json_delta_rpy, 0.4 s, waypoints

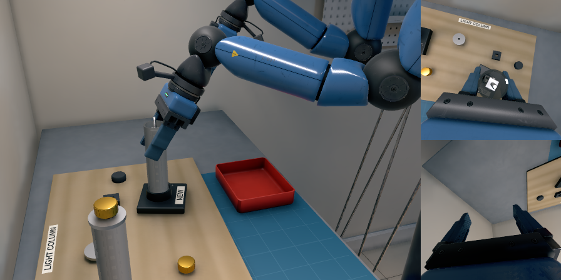R 471 -312 205, 47 -4 -88, 9 100 0, 94. L 612 36 140, 52 11 -85, 20 -98 0, 45. Base. Camera 563 737 484, -9 -90 -43, -100 10 0

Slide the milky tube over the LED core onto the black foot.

{"right": {"position": {"x": 0.7, "y": -0.1, "z": -0.4}}, "left": {"position": {"x": -0.4, "y": 0.3, "z": -3.3}, "rotation": {"roll": -0.2, "pitch": 0.2, "yaw": 0.0}, "grip": 0.70}, "base": {"forward": -0.1, "left": -0.1, "turn_left": 0.0}}
